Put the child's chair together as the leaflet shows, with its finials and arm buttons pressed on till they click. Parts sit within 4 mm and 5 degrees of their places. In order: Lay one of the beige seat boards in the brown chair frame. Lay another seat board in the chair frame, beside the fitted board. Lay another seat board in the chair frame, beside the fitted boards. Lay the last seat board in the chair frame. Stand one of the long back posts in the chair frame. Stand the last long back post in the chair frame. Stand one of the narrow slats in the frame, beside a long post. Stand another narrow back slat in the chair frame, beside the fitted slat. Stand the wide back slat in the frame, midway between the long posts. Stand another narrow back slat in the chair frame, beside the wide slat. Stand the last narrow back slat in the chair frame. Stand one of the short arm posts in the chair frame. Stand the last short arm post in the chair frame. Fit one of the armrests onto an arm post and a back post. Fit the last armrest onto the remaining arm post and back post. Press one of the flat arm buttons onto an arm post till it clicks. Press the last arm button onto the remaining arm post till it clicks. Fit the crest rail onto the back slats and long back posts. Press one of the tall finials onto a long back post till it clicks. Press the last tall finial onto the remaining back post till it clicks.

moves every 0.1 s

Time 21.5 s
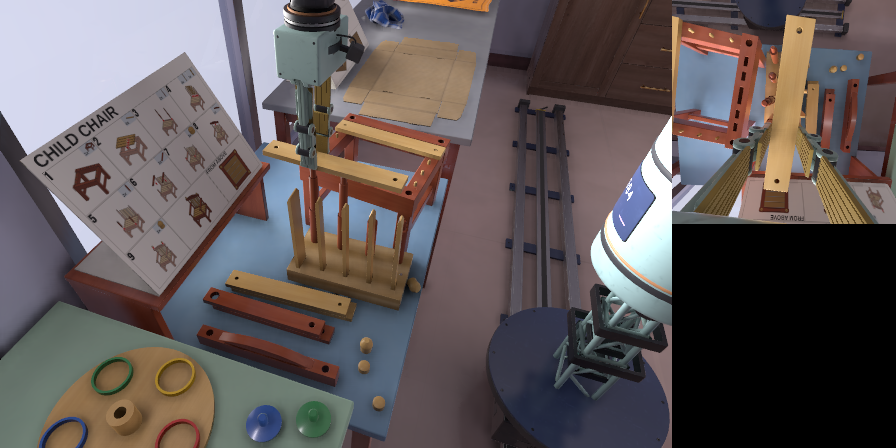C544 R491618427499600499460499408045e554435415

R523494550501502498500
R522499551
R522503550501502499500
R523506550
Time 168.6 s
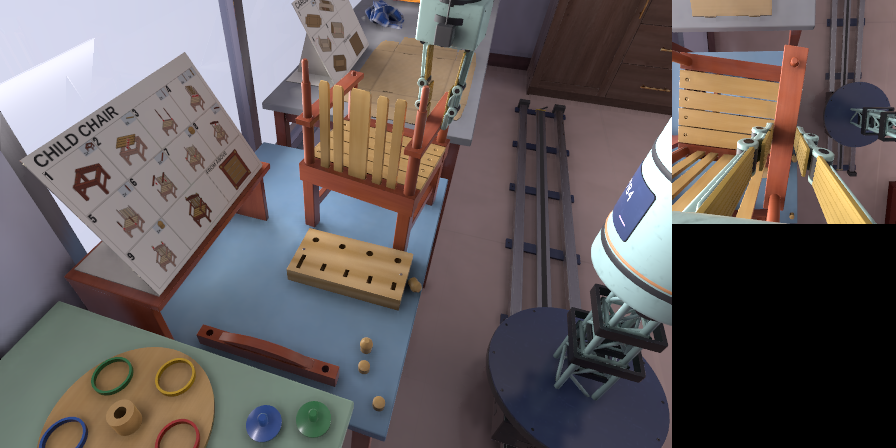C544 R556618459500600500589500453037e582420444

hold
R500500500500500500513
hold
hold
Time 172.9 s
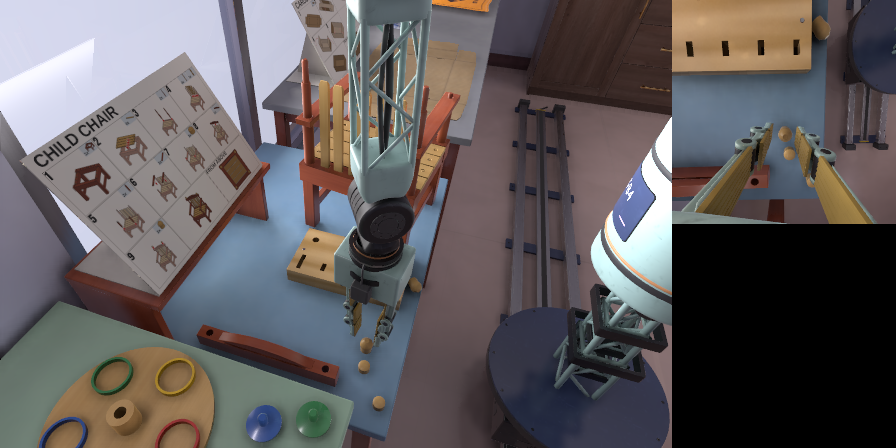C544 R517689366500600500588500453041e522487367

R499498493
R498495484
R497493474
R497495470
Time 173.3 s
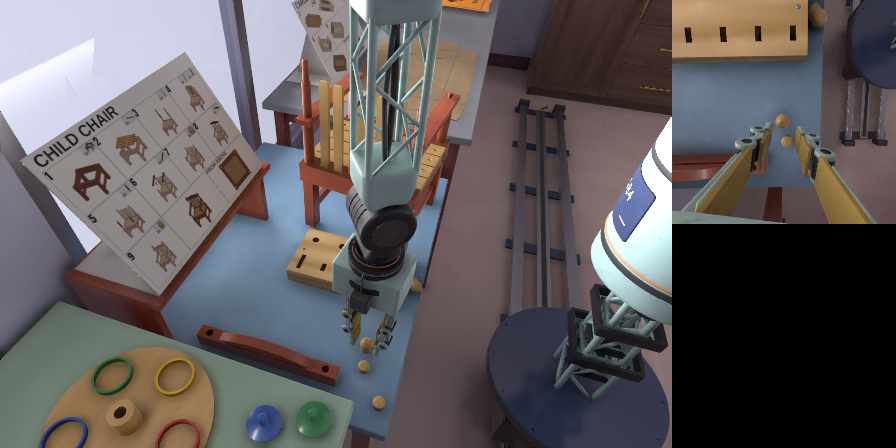C544 R516687358500600500588500453041e524485362

R498502475
R499508485
R500508495
hold
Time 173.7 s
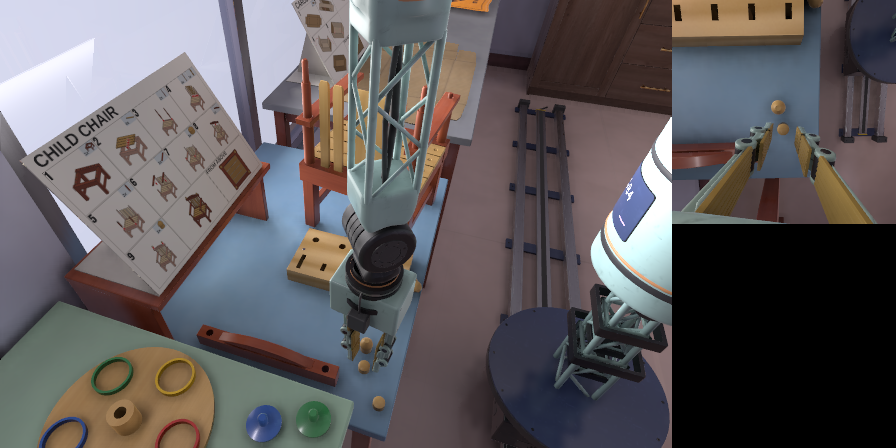C544 R516690353500600500588500453041e525487355

R500500500
R500500500
hold
hold
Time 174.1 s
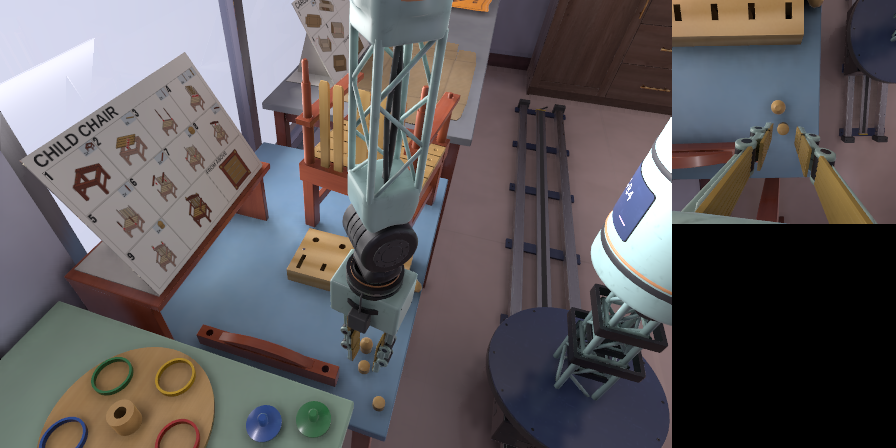C544 R516690353500600500588500453041e525487355

R499506500500500500497
R499512500
R499517500
R500517500
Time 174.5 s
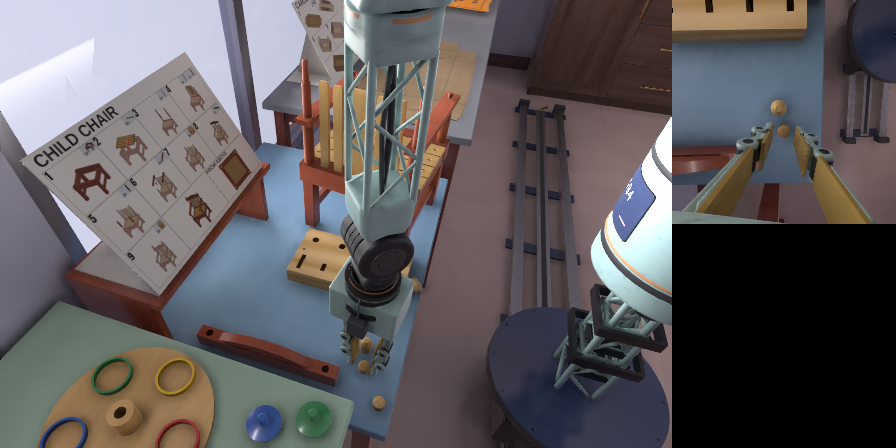C544 R515695353500600500588500453038e523492355

R500515500
R499511500
hold
hold
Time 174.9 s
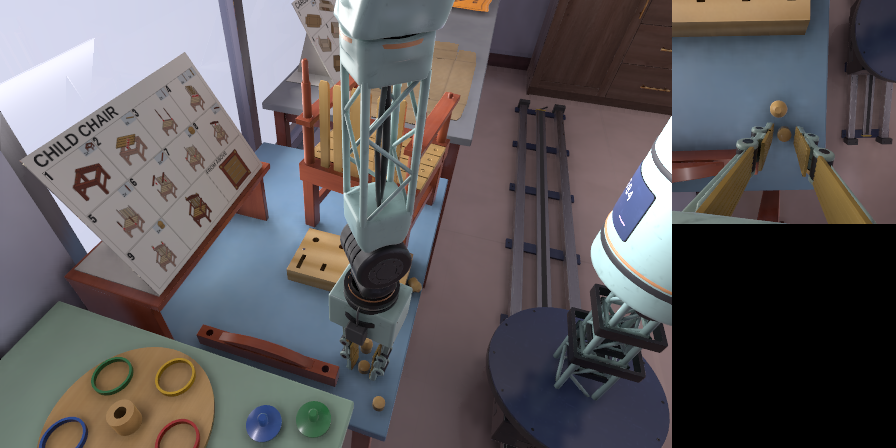C544 R515699353500600500588500453038e522496354

hold
R500500500500500500474
hold
hold
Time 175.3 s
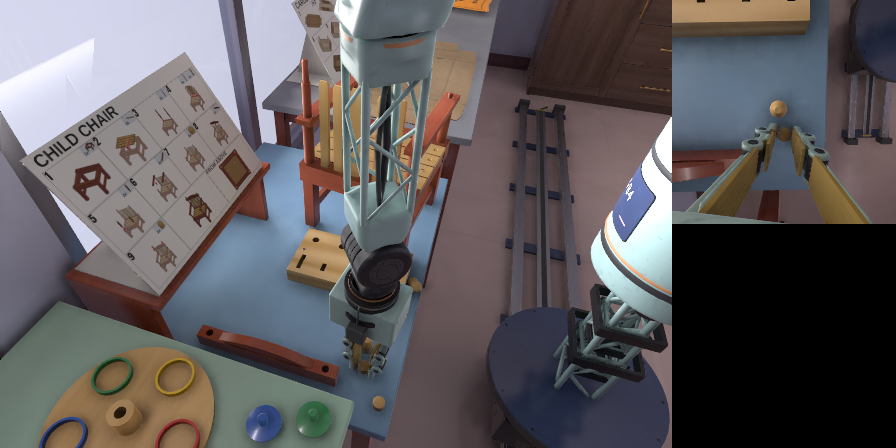C544 R515699353500600500588500453023e522496355

hold
hold
hold
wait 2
R500492502
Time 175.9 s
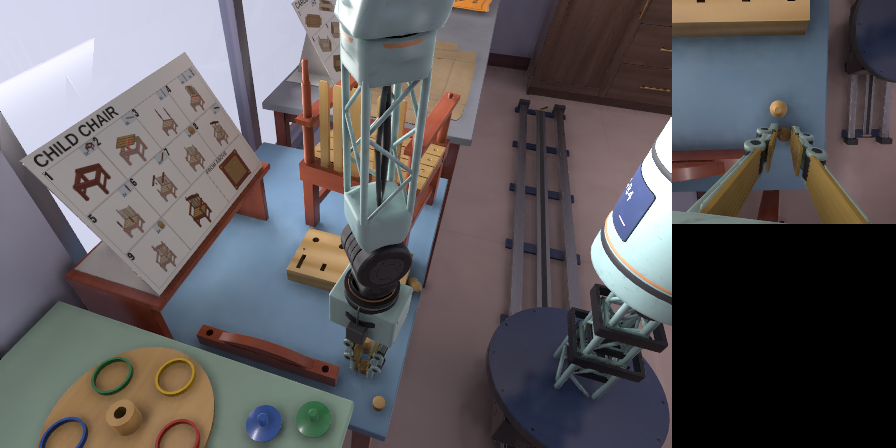C544 R515699353500600500588500453023e522496355

R500483505
R499471514
R498464522
R497458528
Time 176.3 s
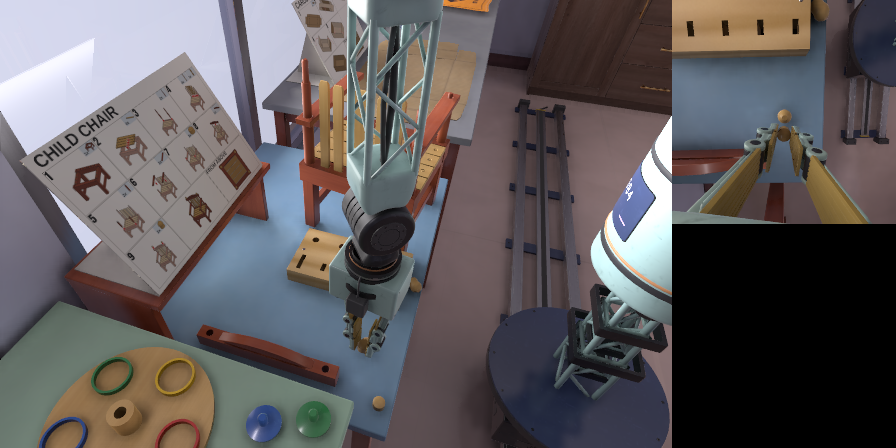C544 R515685360499600500588501453023e524485361

R496457530
R495456531
R495455531
R494455531
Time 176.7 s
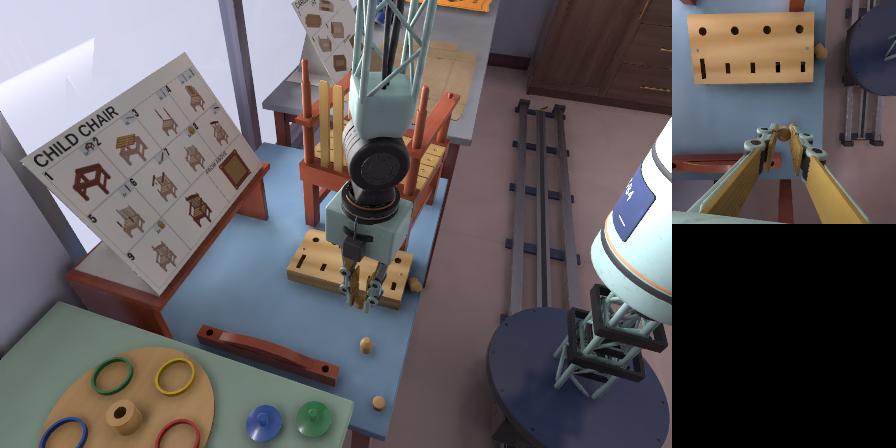C544 R513668371499600500588501453023e531467374

R495456531
R496456532
R495456532
R495456532
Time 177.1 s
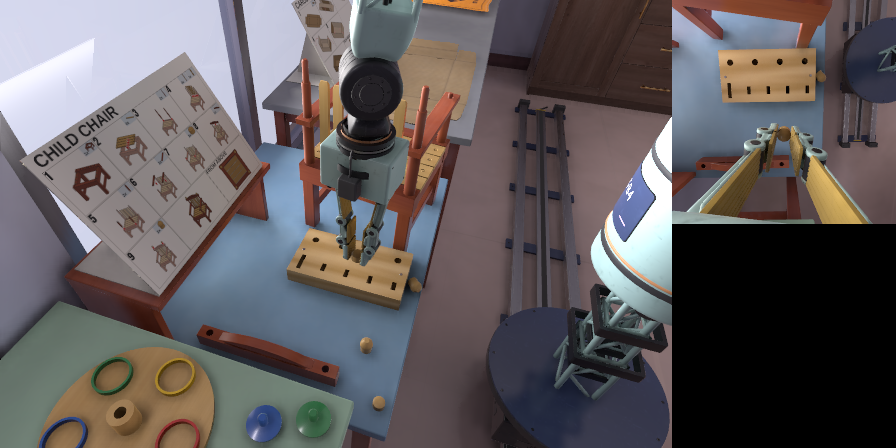C544 R511647387499600499588500453023e540450388

R495457532
R494456533
R494456533
R494457533
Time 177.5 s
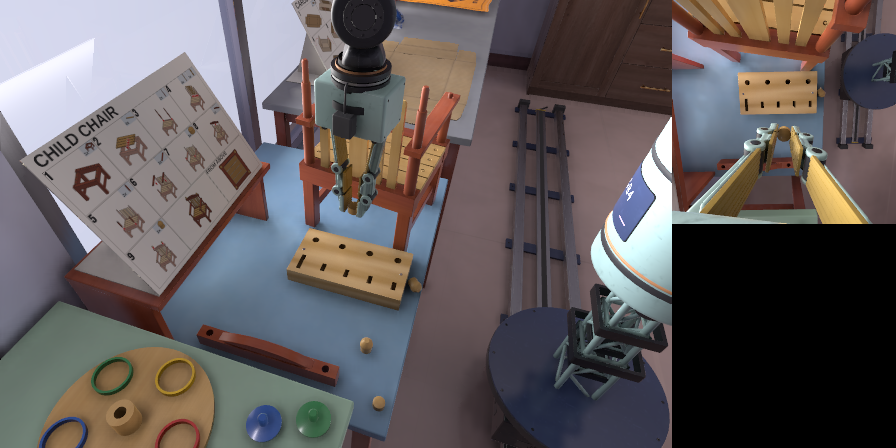C544 R509628401499600499588500453023e552436399

R494457533
R494458534
R494458534
R494459536
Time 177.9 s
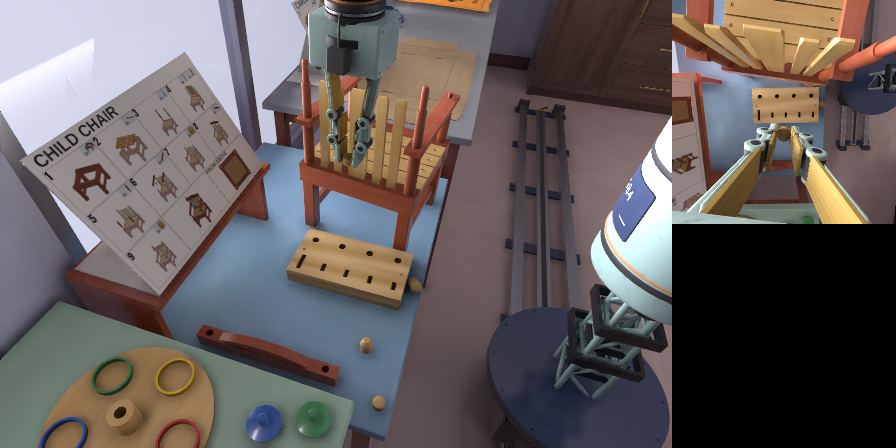C544 R506609415499600499588500453023e565424408

R494460537
R494462539
R495464540
R495468543
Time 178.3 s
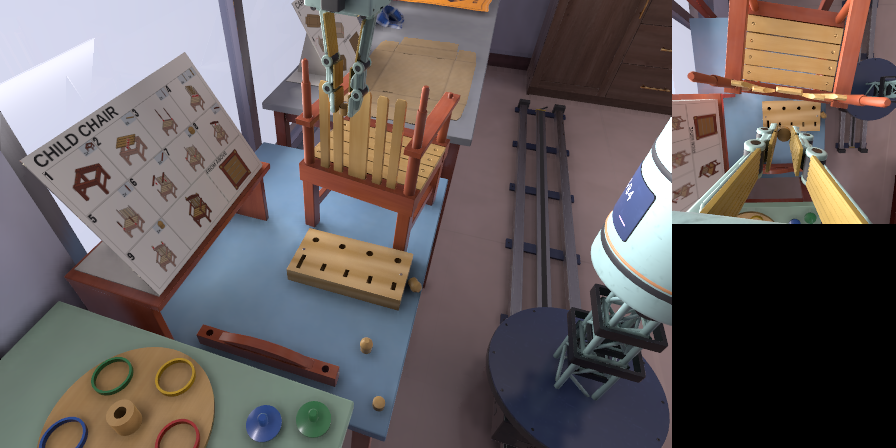C544 R505593432500600499588500453023e575417416

R496473546
R497480551
R499488553
R501499554
